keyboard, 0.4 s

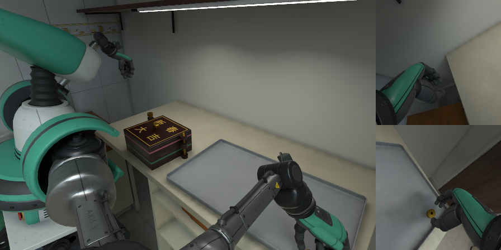R 270 479 308, 0 100 0, 94 0 -33, 36, tips 15 21 124, 24 72 125, 6 72 125, -10 40 66, -22 39 59. L -333 285 1157, 1 100 0, -60 1 -80, 18, tips 15 -30 124, 21 -63 125, 4 -63 125, -12 -64 121, -28 -65 109. Base. Camera 529, -1 46 89, 100 3 0

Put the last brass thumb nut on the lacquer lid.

R> a1 f3 w1
